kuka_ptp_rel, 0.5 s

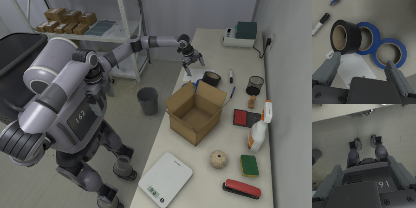R joints 139 12 -88 92 -41 98 -94, 279 -10 382, 0 0 -100, 0 -100 0, 94. L joints 98 67 -95 65 88 -73 -46, 547 559 155, 36 7 -93, -65 -69 -31, 94. Torso joints 390. Camera 691 -423 915, -29 62 -73, 94 31 -11

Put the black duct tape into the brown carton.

R: PTP_REL {A1 0.07, A2 0.00, A3 0.05, A4 -0.16, A5 0.06, A6 0.15, A7 -0.05}
L: PTP_REL {A1 2.00, A2 -0.71, A3 -2.36, A4 -0.39, A5 0.13, A6 0.45, A7 -0.59}
SET_torso({t1 -1.0})
